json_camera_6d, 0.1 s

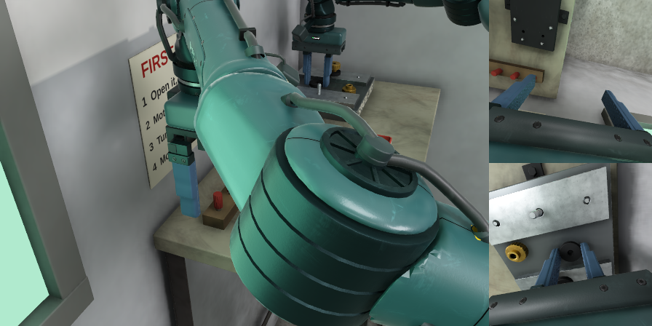R 169 -194 1095, 3 84 54, -92 -19 35, 34. L -36 18 570, 3 85 53, -41 50 -76, 110. Base. Camera 1317, -3 -85 -53
{"right": {"position": [0.169, -0.194, 1.095], "rotation": [-0.400, 0.503, -0.766, -0.916, -0.189, 0.355], "gripper": 0.034}, "left": {"position": [-0.036, 0.018, 0.570], "rotation": [0.910, 0.196, -0.365, -0.413, 0.497, -0.763], "gripper": 0.110}, "base": [0.000, 0.000, 0.000]}

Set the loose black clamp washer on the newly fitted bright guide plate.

{"right": {"position": [0.169, -0.194, 1.095], "rotation": [-0.402, 0.504, -0.765, -0.915, -0.190, 0.356], "gripper": 0.000}, "left": {"position": [-0.036, 0.018, 0.570], "rotation": [0.910, 0.196, -0.365, -0.413, 0.496, -0.763], "gripper": 0.110}, "base": [0.000, 0.000, 0.000]}
